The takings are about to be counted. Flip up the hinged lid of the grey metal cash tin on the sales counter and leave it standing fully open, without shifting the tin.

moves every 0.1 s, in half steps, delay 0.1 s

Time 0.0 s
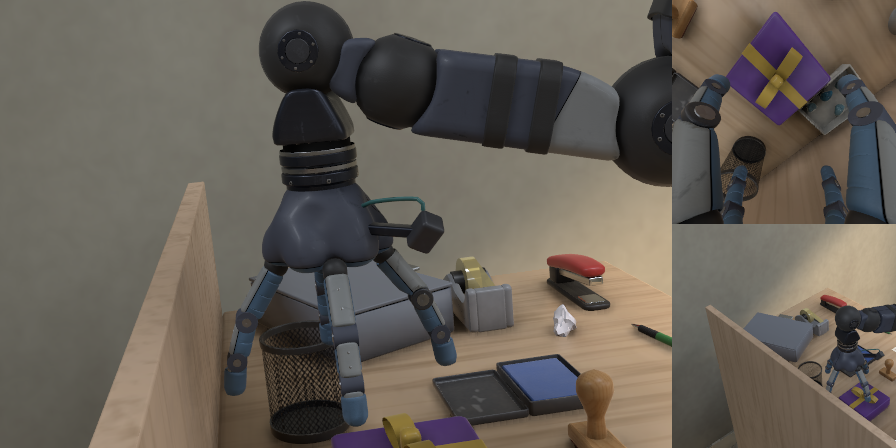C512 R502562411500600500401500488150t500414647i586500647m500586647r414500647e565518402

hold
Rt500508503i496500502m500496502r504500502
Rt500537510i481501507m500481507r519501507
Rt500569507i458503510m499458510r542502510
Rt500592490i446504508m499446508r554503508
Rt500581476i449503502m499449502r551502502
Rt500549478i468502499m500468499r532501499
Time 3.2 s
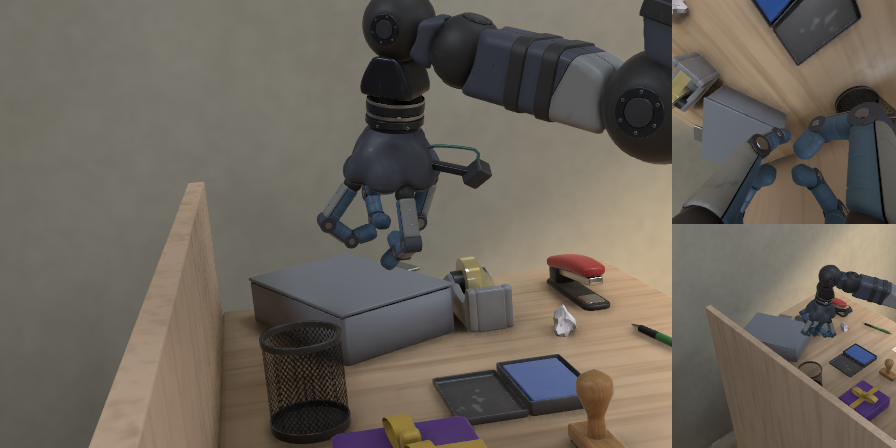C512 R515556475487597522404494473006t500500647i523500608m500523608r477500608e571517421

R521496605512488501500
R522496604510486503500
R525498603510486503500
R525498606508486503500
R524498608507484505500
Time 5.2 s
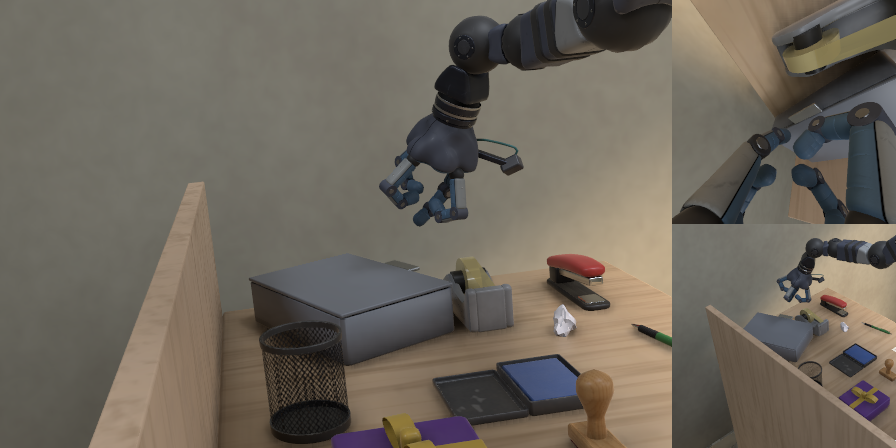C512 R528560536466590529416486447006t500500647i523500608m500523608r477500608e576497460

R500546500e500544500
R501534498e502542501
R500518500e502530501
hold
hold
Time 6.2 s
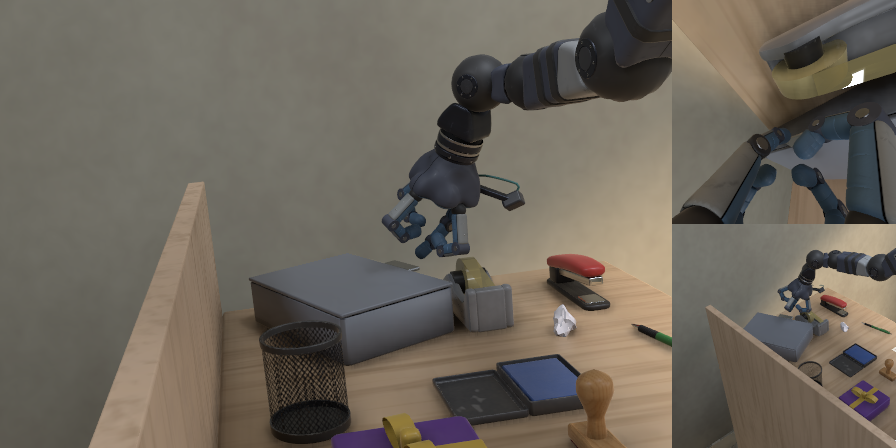C512 R528572536465589528416484448006t500500647i523500608m500523608r477500608e577508461

R483524490493500510500
R479512488
R482502487502496501500
R489488492510494497500
R497474498517492493500
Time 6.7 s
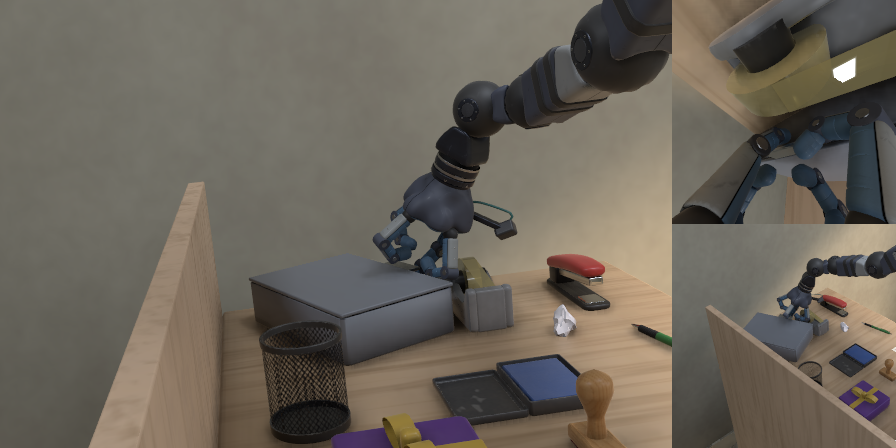C512 R523577533458588524418475448006t500500647i523500608m500523608r477500608e576506462

R498460496526492494500
R496452495528492498500t500501499
R496454492526492501500
R493456495523494502500
R493458493520494502500t500502499
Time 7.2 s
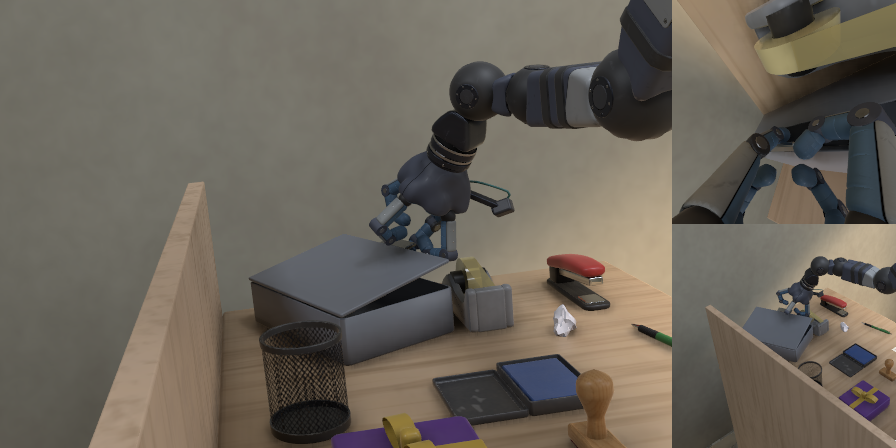C512 R522569532460583537421489440008t500499647i523500608m500523608r477500608e577517451

R491456491522494503500
R480440486525490506500
R467422477530486506500t500502499
R455414470533484506500
R448418463530484506500
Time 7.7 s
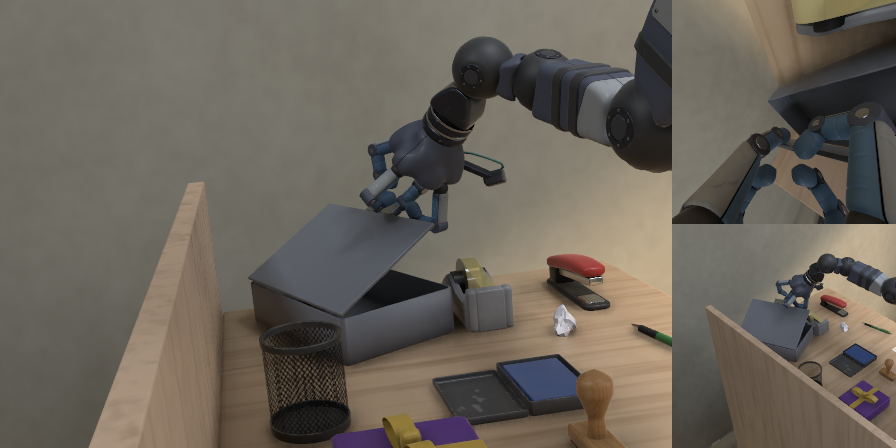C512 R518552529453571553427502432007t500500647i523500608m500523608r477500608e578524442

R438426459524482505500
R431436456518482503500t500501499
R425448454513482502500
R426458452509482501500
R429470455506484499500
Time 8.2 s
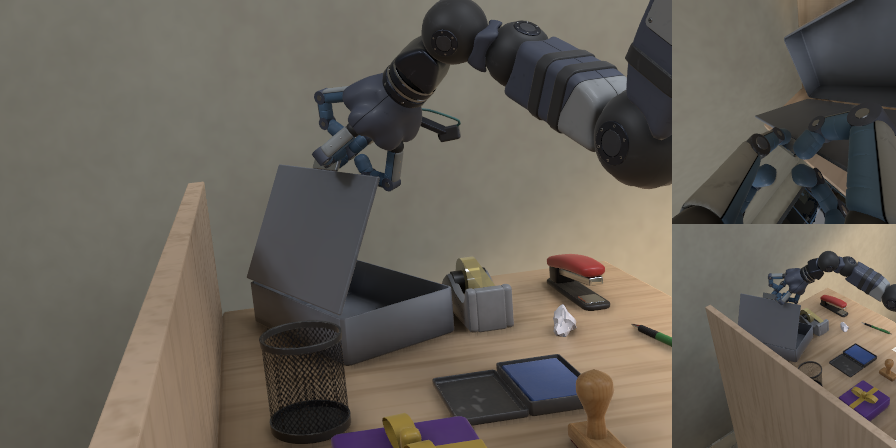C512 R501533518442558558438515423006t500501646i523500608m500523608r477500608e573525437

R434482458503486500500
R439492462500486500500
R447498467497486500500t500499500
R455500473497488500500t500499501
R466504479499492502500
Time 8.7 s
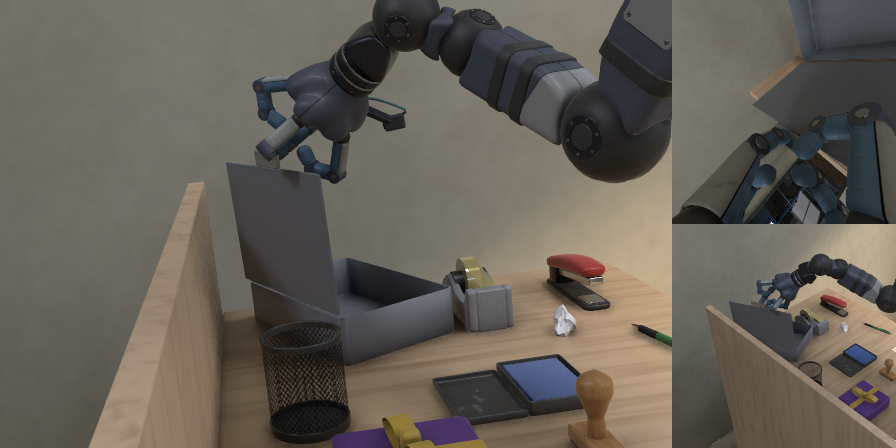C512 R483528507435557551449517416006t500501646i523500608m500523608r477500608e566523437

R476504485499494502500
R484504491
R492500497
hold
hold
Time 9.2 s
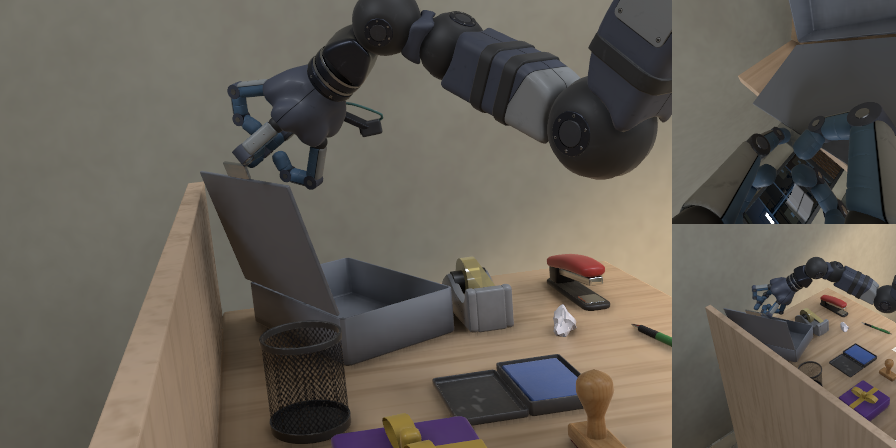C512 R477529504432557547453516413007t500500647i523500608m500523608r477500608e563522437

hold
R521496512500504500500
R543492526503510500500
R564492541506514499500
R576492549506518499500
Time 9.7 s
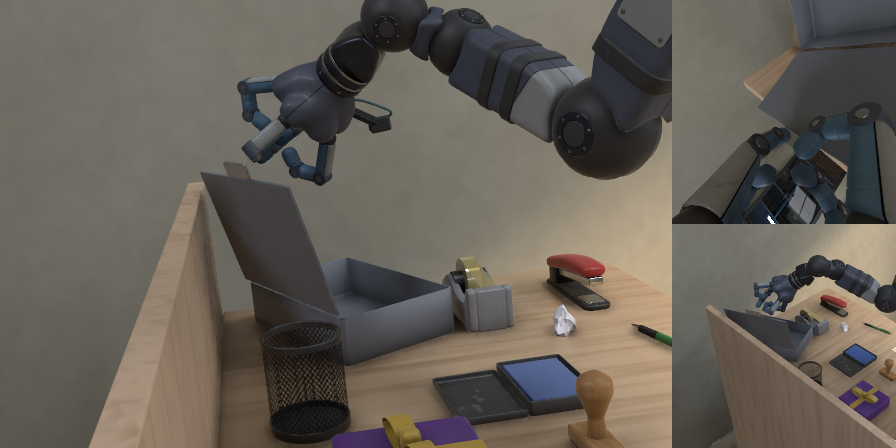C512 R482528506434556550450517415007t500500647i523500608m500523608r477500608e565523437

R584492554503520500500
R584496552503520500500
R569498544503516500500
R550500530500512500500
R526498518
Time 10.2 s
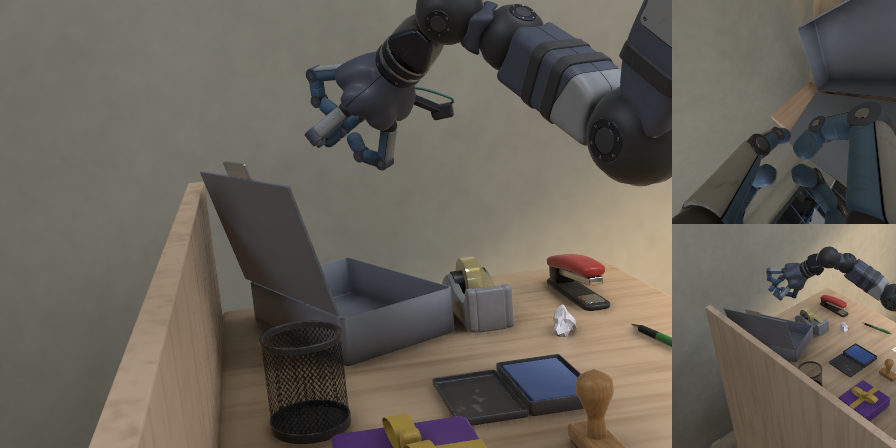C512 R502527519443555561437519425007t500500647i523500608m500523608r477500608e573525438

hold
hold
hold
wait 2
Rt500488504i503500511m500504511r497500511
Rt500459509i520500531m500520531r480500531
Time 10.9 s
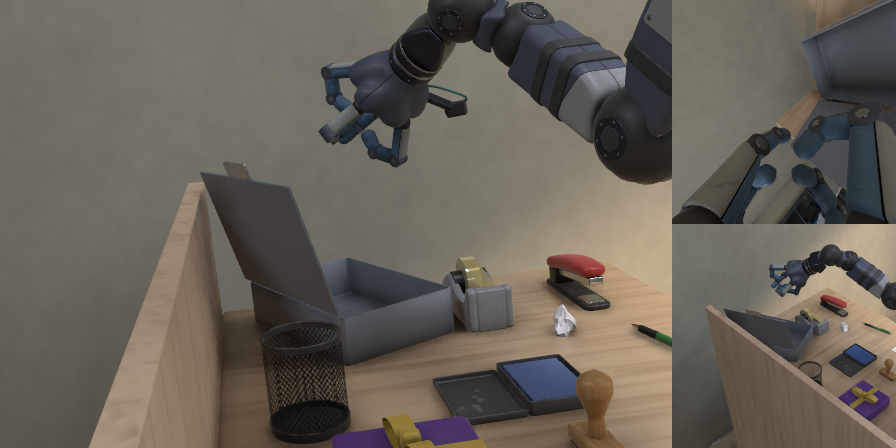C512 R506527522445555563435519426007t500500647i523500608m500523608r477500608e574525439

Rt500438506i546500538m500547538r454500538
Rt500434498i557500527m500557527r444500527
Rt500449492i542500511m500542511r458500511
Rt500471492i525500500m500524500r475500500
Rm500509498r490500498
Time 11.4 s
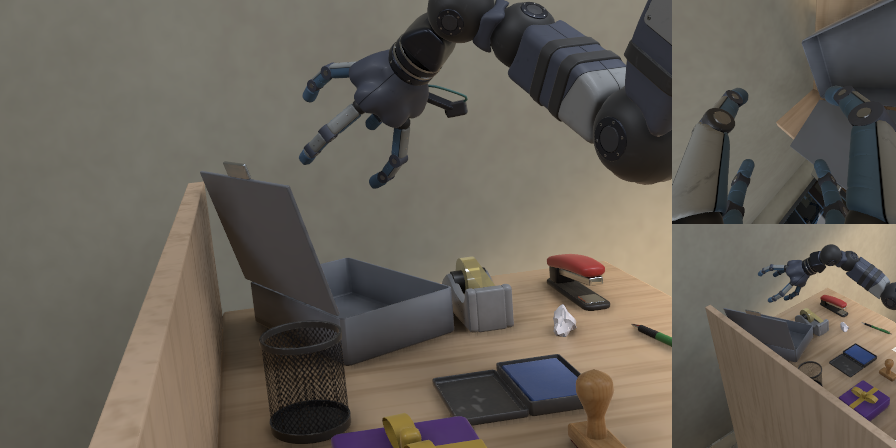C512 R506527522445555563435519426134t500427651i576500648m500577648r424500648e574525439

hold
hold
Rm500501500
hold
hold
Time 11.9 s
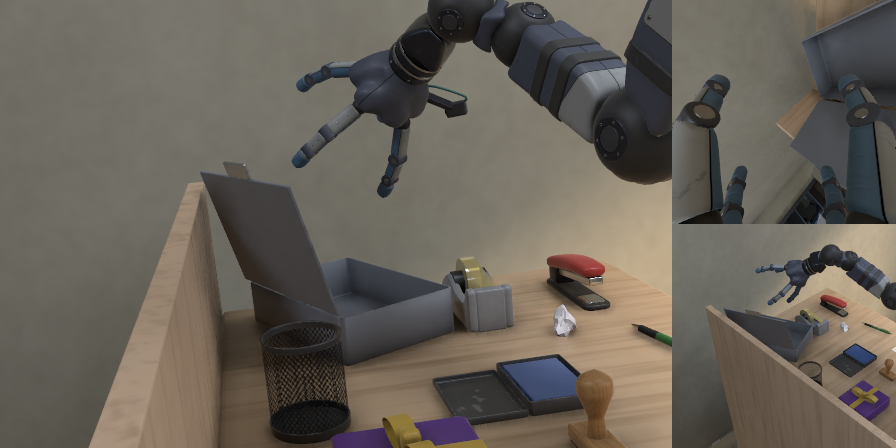C512 R506527522445555563435519426150t500414647i586500647m500586646r414500646e574525439

hold
hold
hold
hold
hold
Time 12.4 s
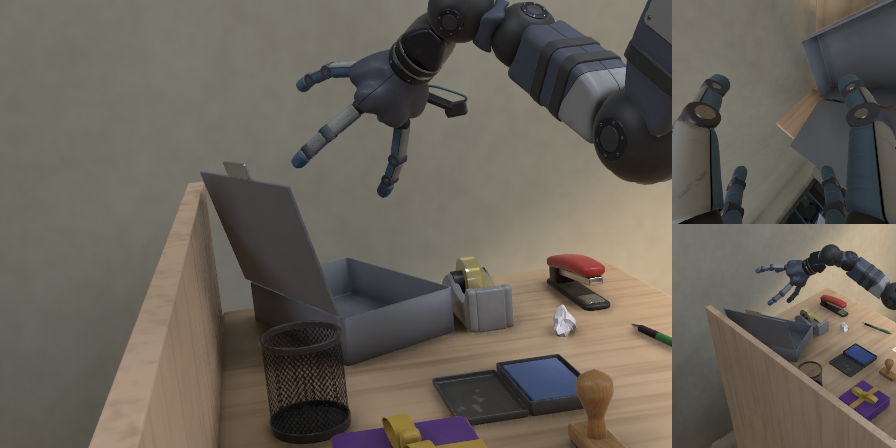C512 R506527522445555563435519426150t500414647i586500647m500586647r414500646e574525439

hold
hold
hold
hold
hold
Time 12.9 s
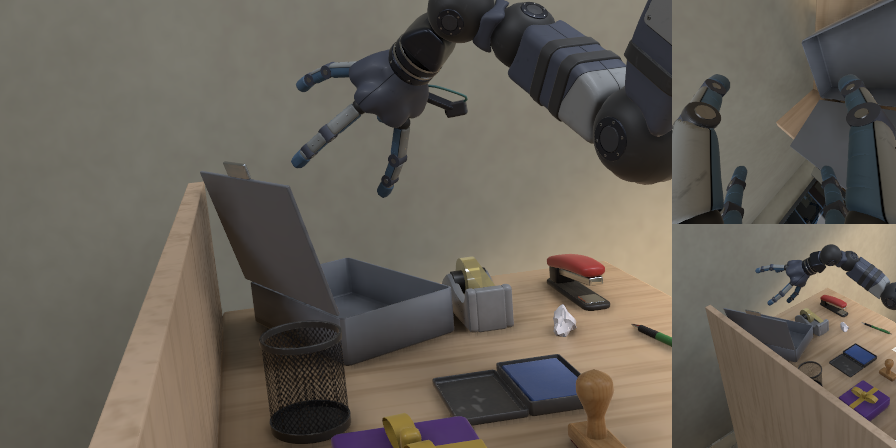C512 R506527522445555563435519426150t500414647i586500647m500586647r414500646e574525439

done
